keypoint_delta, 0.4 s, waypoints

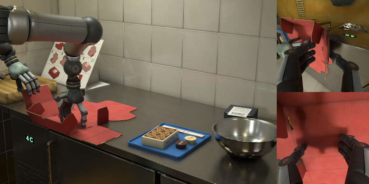R -270 612 1676, -1 100 1, -76 -1 65, 90, tips 0 -55 144, 23 52 146, 0 52 146, -23 53 146. L -475 518 1768, 50 84 -20, -62 51 59, 35, tips 0 24 143, 23 -28 146, 0 -29 146, -23 -29 146. Base. Camera 632, 0 28 96, 100 0 0

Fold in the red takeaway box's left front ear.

R499510499500499499507503494t500501500i500499500m500499500r500499500 L586466464445515523463533513t500507503i500501501m500501501r500501501 B500500500
